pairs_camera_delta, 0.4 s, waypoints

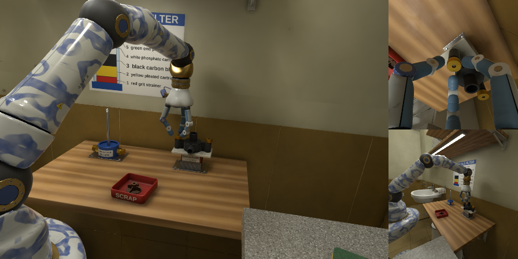R -54 7 880, -7 95 30, 97 0 22, 31, tips 0 -23 147, 20 12 147, -20 12 146. Base. Camera 414, 7 -95 -32

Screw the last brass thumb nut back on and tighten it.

position x=-1 y=+10 z=+3 rotation rx=+0.7 ry=-7.8 rz=-2.5 grip=-1 thumb thumb_x=+0 thumb_y=+0 thumb_z=+0 index index_x=+0 index_y=+0 index_z=+0 middle middle_x=+0 middle_y=+0 middle_z=+0 | base forward=+0 left=+0 turn_left=+0.0
